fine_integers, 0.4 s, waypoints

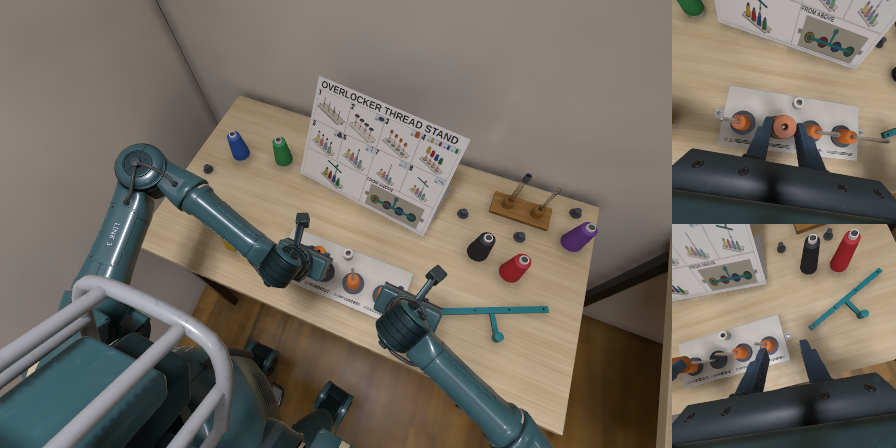R 407 -220 213, 49 0 -87, 0 -100 0, 43. L 422 13 158, 51 0 -86, 0 -100 0, 31. Base. Camera 181 -207 963, 37 24 -90, 46 -88 -5
40707,-22022,21308,30391,19,7906,4341,42176,1270,15758,30291,54,8287,3108,0,0,0

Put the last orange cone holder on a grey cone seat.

40704,-22005,21312,30391,23,7906,4341,42204,1278,8168,30273,53,8291,0,25,3,0
